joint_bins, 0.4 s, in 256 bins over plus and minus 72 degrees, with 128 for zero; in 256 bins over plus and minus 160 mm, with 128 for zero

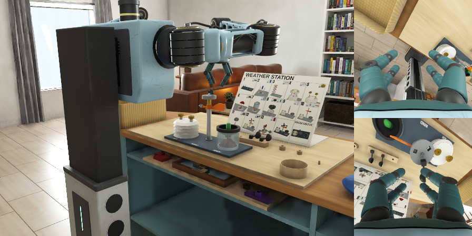R joints 93 18 -81 88 -88 95 134, 474 0 1126, 4 8 -100, -45 89 6, 29, tips 18 -23 131, 19 23 131, -19 23 131, -19 -23 131. L joints 102 84 -77 119 -77 111 -19, 367 361 1187, 0 0 -100, 56 -83 0, 60, tips 19 38 131, 19 -38 131, -19 -38 131, -19 38 131. Torso joints 788. Base. Camera -542 -847 1292, 66 71 -23, 73 -68 -2

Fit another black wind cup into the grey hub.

123 137 123 117 122 124 125 66 128 128 128 128 128 128 128 128 128 128 128 128 128 129 128 128 128 128 127 137 128 128 128 128 128 128 128 128 128 128 128 128 128 128 128 128
